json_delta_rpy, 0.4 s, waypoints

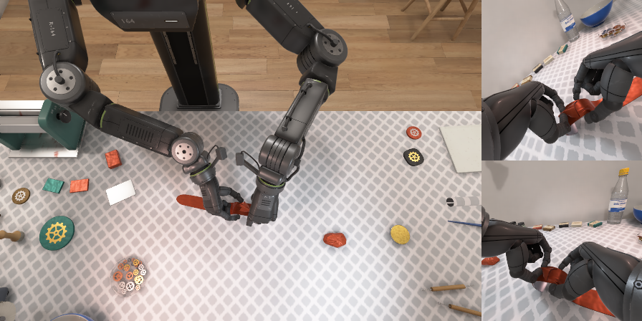R 600 235 46, 14 73 -67, 98 -20 0, 18, tips 13 17 104, 13 60 105, 5 36 57, -8 34 51, -18 33 47. L 611 272 44, -2 -14 -99, -99 15 0, 0, tips 15 -31 91, 18 -43 92, 6 -37 53, -8 -36 47, -18 -35 43. Camera 717 251 698, -36 -1 -93, -1 100 -1

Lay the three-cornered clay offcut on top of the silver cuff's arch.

{"right": {"position": {"x": -0.1, "y": 0.1, "z": -0.2}, "grip": 0.04, "thumb": {"thumb_x": -0.2, "thumb_y": 3.8, "thumb_z": -0.6}, "index": {"index_x": 0.4, "index_y": -4.3, "index_z": -0.7}, "middle": {"middle_x": 0.0, "middle_y": 0.0, "middle_z": 0.3}, "ring": {"ring_x": -0.1, "ring_y": 0.4, "ring_z": 0.4}, "little": {"little_x": 0.2, "little_y": 0.0, "little_z": 0.0}}, "left": {"position": {"x": 0.0, "y": 0.2, "z": 0.0}, "grip": 0.09, "thumb": {"thumb_x": 0.1, "thumb_y": 5.7, "thumb_z": 0.1}, "index": {"index_x": -2.4, "index_y": -10.8, "index_z": 0.1}, "middle": {"middle_x": -1.0, "middle_y": 0.0, "middle_z": 8.2}, "ring": {"ring_x": -0.2, "ring_y": 2.2, "ring_z": 8.1}, "little": {"little_x": 0.1, "little_y": 1.3, "little_z": 4.2}}}
